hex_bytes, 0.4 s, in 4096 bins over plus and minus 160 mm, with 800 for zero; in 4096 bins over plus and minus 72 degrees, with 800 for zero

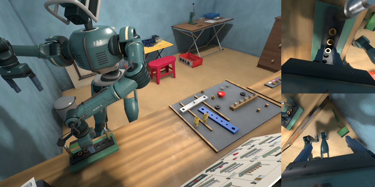R -577 313 538, 0 100 0, -100 0 7, 110. L -312 579 373, 0 100 0, -44 0 90, 26. Base. Camera 623, -8 60 80, 99 13 0

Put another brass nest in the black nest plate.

8008008008008008000007FD7FD556800800800C3F800800800
